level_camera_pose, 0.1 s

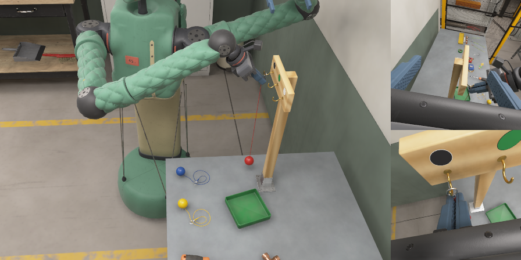R 244 781 1054, 71 70 5, 6 0 -100, 3. L 319 562 1155, 13 38 -92, -99 8 -11, 110. Camera 1279, 1 70 72, 100 -2 0
R561695513571570505506500400003 L580640539513538408401508489110

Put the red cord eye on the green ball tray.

R560694513560580505506501400000
